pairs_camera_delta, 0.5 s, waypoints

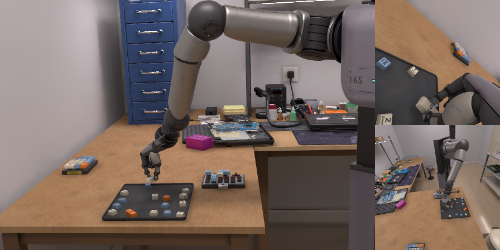R -103 146 1279, 5 98 22, -77 -10 63, 5, tips 13 26 104, 13 51 105, 6 37 59, -8 34 52. Base. Camera 464, -5 -98 -21

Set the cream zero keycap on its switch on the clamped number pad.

position x=+197 y=-21 z=+25 rotation rx=-1.2 ry=-24.2 rz=-5.3 grip=-5 thumb thumb_x=+0 thumb_y=+4 thumb_z=-1 index index_x=+0 index_y=-4 index_z=-1 middle middle_x=+0 middle_y=+0 middle_z=+0 ring ring_x=+0 ring_y=+0 ring_z=+0 | base forward=+0 left=+0 turn_left=+0.0
